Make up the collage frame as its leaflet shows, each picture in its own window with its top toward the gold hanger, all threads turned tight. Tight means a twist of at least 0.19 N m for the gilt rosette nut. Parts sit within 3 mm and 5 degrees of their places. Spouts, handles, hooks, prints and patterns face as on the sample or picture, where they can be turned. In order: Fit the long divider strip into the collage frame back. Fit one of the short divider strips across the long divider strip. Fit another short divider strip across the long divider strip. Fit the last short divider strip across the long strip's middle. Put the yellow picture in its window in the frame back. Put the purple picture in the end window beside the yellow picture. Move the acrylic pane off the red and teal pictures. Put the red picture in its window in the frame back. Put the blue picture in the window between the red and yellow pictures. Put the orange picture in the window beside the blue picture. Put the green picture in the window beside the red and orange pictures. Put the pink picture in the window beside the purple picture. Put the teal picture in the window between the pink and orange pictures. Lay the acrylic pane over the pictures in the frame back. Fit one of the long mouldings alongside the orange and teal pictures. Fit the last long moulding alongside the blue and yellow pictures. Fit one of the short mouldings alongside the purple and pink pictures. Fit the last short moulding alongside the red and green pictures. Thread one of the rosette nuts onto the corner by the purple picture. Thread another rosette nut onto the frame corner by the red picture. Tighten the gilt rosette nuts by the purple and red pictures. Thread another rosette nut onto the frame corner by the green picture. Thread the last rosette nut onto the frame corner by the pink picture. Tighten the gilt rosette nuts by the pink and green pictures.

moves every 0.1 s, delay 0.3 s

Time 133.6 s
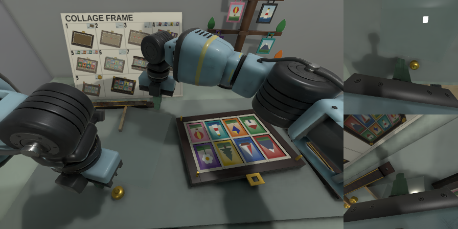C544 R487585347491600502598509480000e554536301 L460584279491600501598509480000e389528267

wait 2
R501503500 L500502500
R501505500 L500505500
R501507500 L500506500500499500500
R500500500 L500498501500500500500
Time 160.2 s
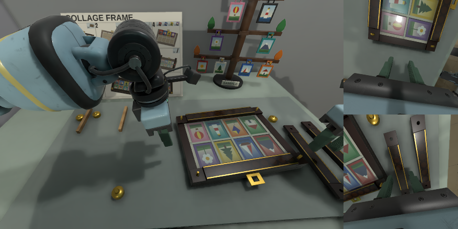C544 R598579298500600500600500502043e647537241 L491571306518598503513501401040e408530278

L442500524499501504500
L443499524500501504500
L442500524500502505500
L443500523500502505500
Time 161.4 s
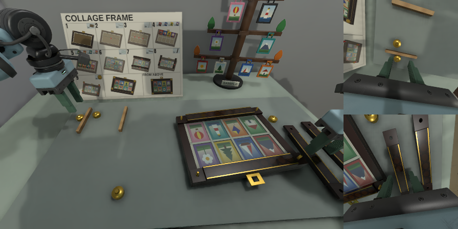C544 R598579298500600499600500502043e647537241 L418573334501600500507500400040e387532265

hold
hold
hold
hold
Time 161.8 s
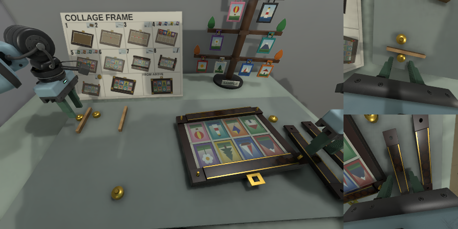C544 R598579298500600500600500502043e647537241 L417580335500600500507500400040e387534265

L500500500
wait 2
R499509501
R498518502
R499518501
R500512501
R500509500
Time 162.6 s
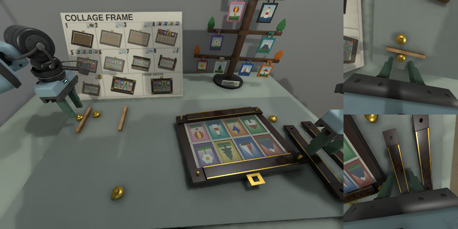C544 R598583299500600499600500502043e647538241 L417580335500600500507500400040e387534265

R500507500
R500504500
hold
R500502500500501500484
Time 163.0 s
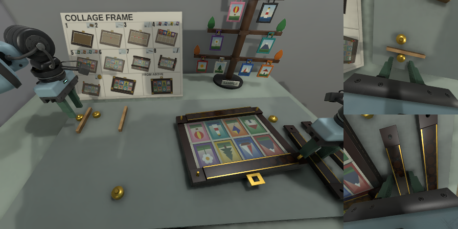C544 R598587299500600499600500502043e647538241 L417580335500600500507500400040e387534265

hold
hold
R502502500
hold
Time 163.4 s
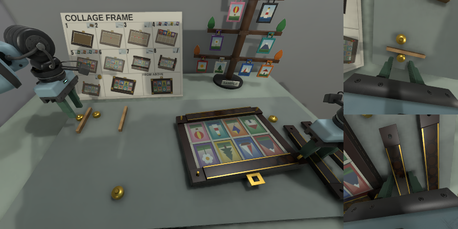C544 R597587299500600500600500501031e647539241 L417580335500600500507500400040e387534265

R502502500500500500495
hold
hold
R501486500
R500470500
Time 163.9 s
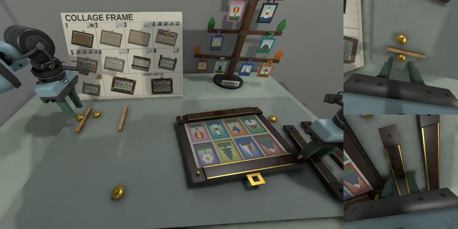C544 R597587299499600500600501501030e647539241 L417580335500600500507500400040e387534265

R493460501e497492511
R483459502500499500500e494489519 Le500497500
R465470503500498500500e489489532
R450486504500497500500e484491541
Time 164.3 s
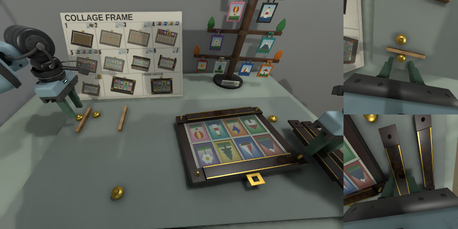C544 R595575299499600500600501502030e646538243 L417580335500600500507500400040e386534265

R440495505500497500500e477490548
R437499505500497501500e472490549
R436500504500496501500e465490550
R435501504500496501500e460491549
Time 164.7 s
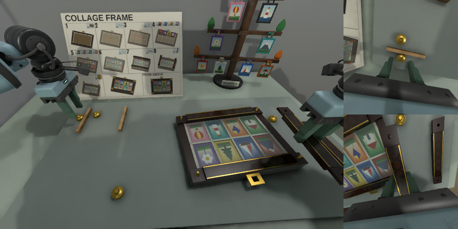C544 R577569300500600500600500505030e639532259 L417580335500600500507500400040e387534265

R436500505500497501500e455491546
R436500505500497501500e452492542
R436500505500496501500e448492538
R437501505500496501500
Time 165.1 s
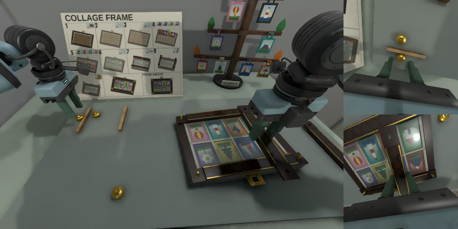C544 R550568302501600500599500510030e622528280 L417580335500600500507500400040e387533265

R438501505500497501500
R443505504500497501500
R463515502
R484523501
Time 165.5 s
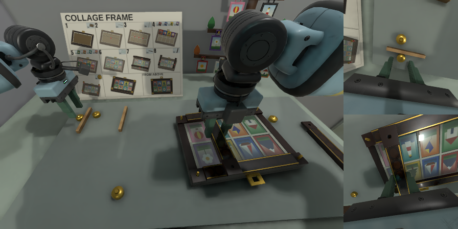C544 R522569304500600499599500515030e598526295 L417580335500600500507500400040e387533265

R497518500
Re500501500
hold
hold
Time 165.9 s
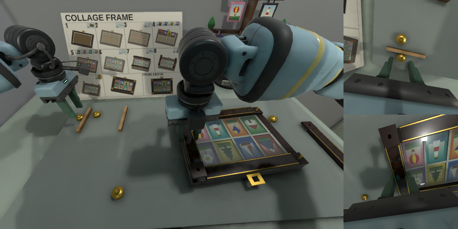C544 R512576304500600499599500517030e588529298 L417580335500600500507500400040e386533265

R500500501500499500500
hold
R500500500
hold
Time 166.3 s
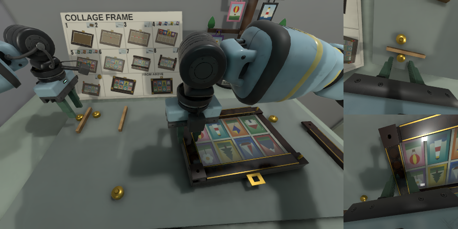C544 R512576304500600500599500517030e589528298 L417580335500600500507500400040e386533265

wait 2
R501501500
R503502501
R503503502
R502504502
R501505501
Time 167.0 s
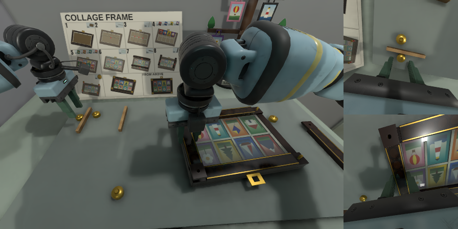C544 R513576305500600500598500518030e589529298 L417580335500600500507500400040e387533265

R500505500
R500504500
R500505500
R499505499
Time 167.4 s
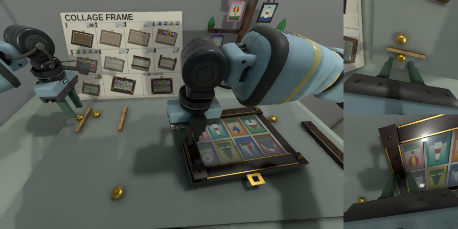C544 R513578305500600499598501517030e590530298 L417580335500600500507500400040e386533265

R499504500
R500504500
R500505500
R500504500
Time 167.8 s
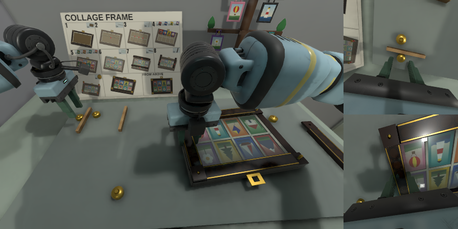C544 R513580305500600500599500517030e589531298 L417580335500600500507500400040e386533265

hold
R499502500
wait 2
R500500500500500500500
hold
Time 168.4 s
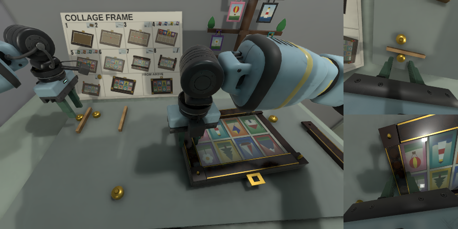C544 R513581305500600500598500517030e589532299 L417580335500600500507500400040e386533265

hold
hold
R500500500500500500510
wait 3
R500498500
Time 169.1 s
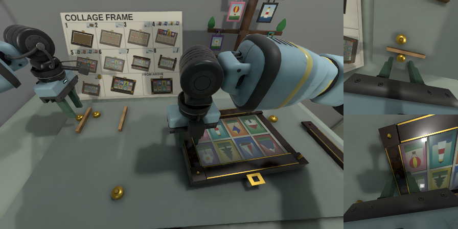C544 R513581305500600500598500517040e589531299 L417580335500600500507500400040e387533265

R500487500
R502475500500500501503
R517474500500501500500
R537480500
R553490499500501500500
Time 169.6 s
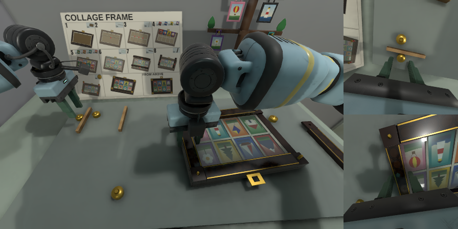C544 R513577305500600500598500517041e590529298 L417580335500600500507500400040e386533265

R560497499500502500500e555500472
R563500498
R563500498500502499500
R564500499500502499500
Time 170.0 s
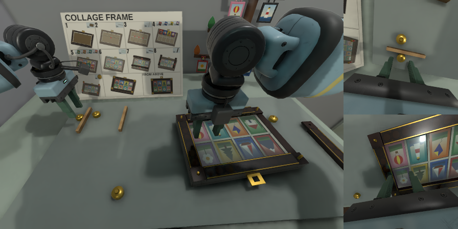C544 R534570305499600500599501515043e608528290 L417580335500600500507500400040e386533265

R564500499500502499500
R563500499500502499500
R563500499
R565500498500502499500
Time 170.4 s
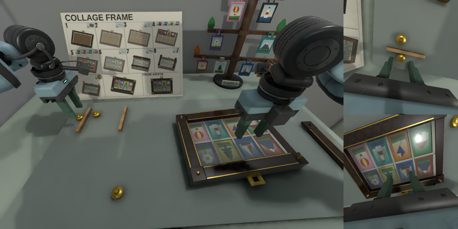C544 R558570304499600500599501513043e630532273 L417580335500600500507500400040e386533265

R564500498500502499500
R563500498500502499500
R563500499500502499500
R561502498
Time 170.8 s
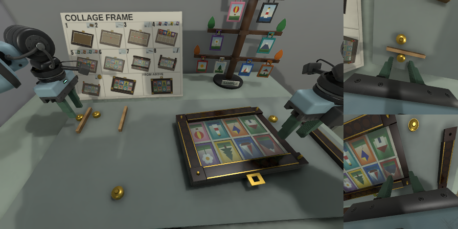C544 R585570304499600500599501510043e643535253 L417580335500600500507500400040e386533265

R555507498500501499500
R535518499500501499500
R514526500
R502520501
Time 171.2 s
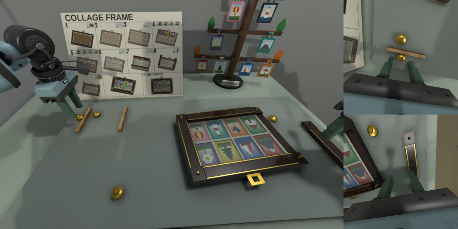C544 R614572304499600500600501508043e648537237 L417580335500600500507500400040e386533265

R500508500
hold
hold
hold
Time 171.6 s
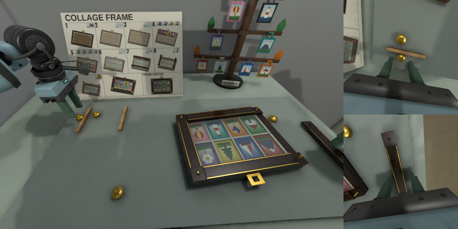C544 R618579304500600500600500507043e649537234 L417580335500600500507500400040e386533265

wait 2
R496509500500501500500
R493518500
R495517500
R498512500
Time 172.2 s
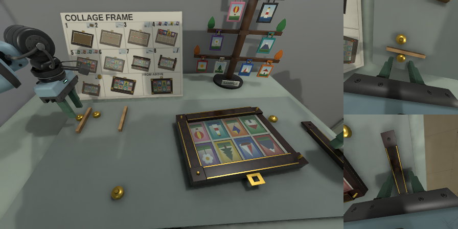C544 R618580304500600501600500507043e649538234 L417580335500600500507500400040e387533265

R499509500
R500507500
R500504500
hold
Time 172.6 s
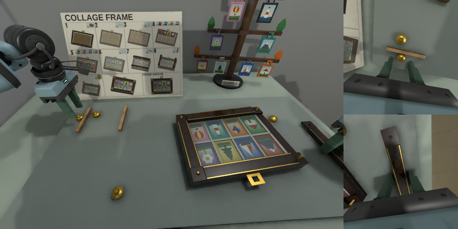C544 R616587304500600500600500506043e649538234 L417580335500600500507500400040e387533265

hold
R500502500499500500484
hold
R501502500500500499500
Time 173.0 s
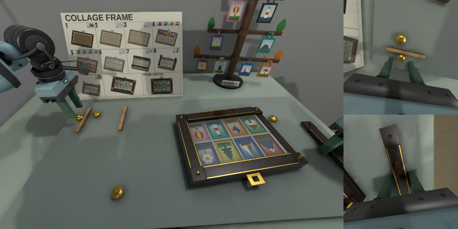C544 R616587304500600500600500506043e649538234 L417580335500600500507500400040e387533265

hold
hold
R502502500500500499495
hold
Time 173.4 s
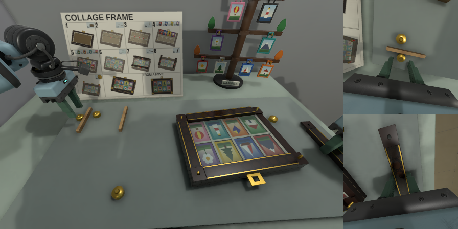C544 R615587304500600500600500506030e649538235 L417580335500600500507500400040e387533265

hold
R502488500
R501473501
R495461502500500500500
R488459504
R474470510500498500500
R459483516500496500500
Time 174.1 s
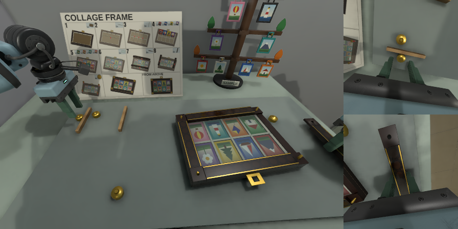C544 R615577304500600500600500506030e648537236 L417580335500600500507500400040e386533265

R449493519500495501500
R445499520500495501500e481497545
R446503519500496500500e478497544
R451507518500496500500e478500539
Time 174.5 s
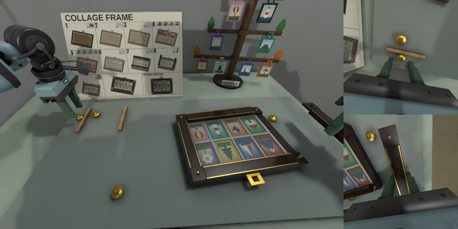C544 R602568309501600500599499510030e643537251 L417580335500600500507500400040e386533265

R469517511e487505522
R489523504500499501500e496506506
R499517500
hold
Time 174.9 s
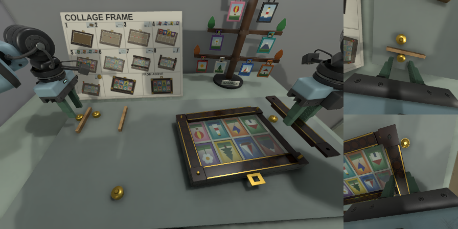C544 R580571316501600499599499517030e635536266 L417579335500600500507500400040e387533265

hold
hold
hold
hold
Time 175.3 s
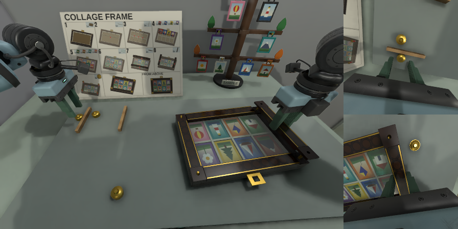C544 R580576316500600500599500517030e635537266 L417579335500600500507500400040e386533265

R500500500
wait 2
R499501500
R497502500
R496503500
R497504500
R499505500
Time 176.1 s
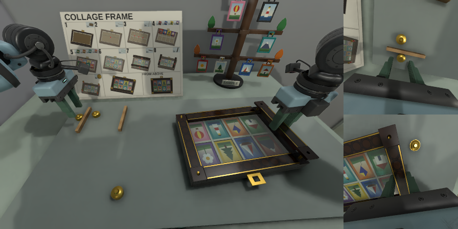C544 R579576316500600500599500517030e635538266 L417579335500600500507500400040e386533265

R501505500
R501505500
R501505500
R501505500
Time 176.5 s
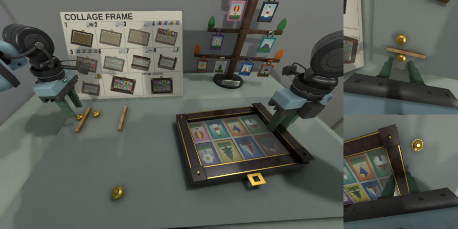C544 R579578316500600500599500517030e635538266 L417579335500600500507500400040e386533265

R501505500
R500505500
hold
hold
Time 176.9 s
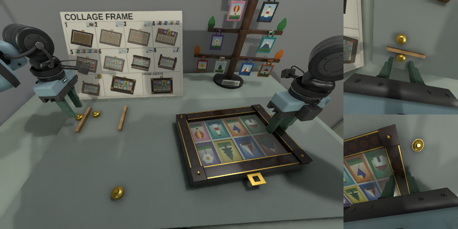C544 R579580316500600499599500517030e635539266 L417579335500600500507500400040e387533265

R501501500500500500510 L501508500
R501499500 L502516500
R500490500 L501516500
R499481501 L500510500
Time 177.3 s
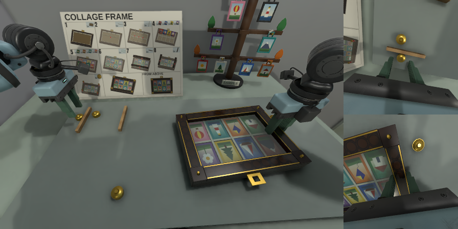C544 R579581316500600499599500517031e635539266 L418580335500600500507500400040e386534265

R500485500 L499507500500501500500
L500507500
hold
hold
